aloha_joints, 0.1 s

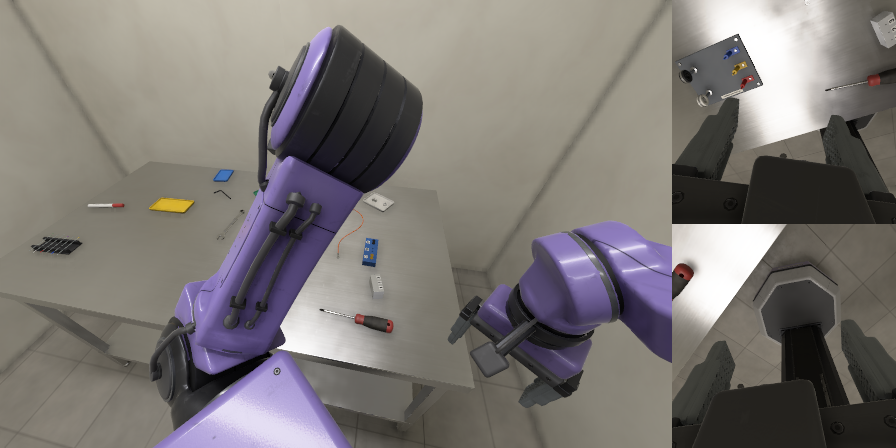R joints 153 7 57 108 129 76 -135, 358 23 268, 0 0 -100, 0 -100 0, 94. L joints 149 -13 -60 102 59 -91 -30, 378 498 315, -4 0 -100, 12 -99 0, 75. Torso joints 730. Base. Camera 103 64 653, 48 57 -67, 77 -64 0
[2.601, -0.224, -1.054, 1.773, 1.033, -1.588, -0.527, 0.80, 2.669, 0.122, 0.987, 1.889, 2.260, 1.329, -2.364, 1.00, 0.730, 0.000, 0.000, 0.000]

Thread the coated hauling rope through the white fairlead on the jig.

[2.448, -0.182, -0.996, 1.731, 1.089, -1.497, -0.420, 0.77, 2.670, 0.122, 0.988, 1.888, 2.260, 1.332, -2.366, 1.00, 0.729, 0.000, 0.000, 0.000]
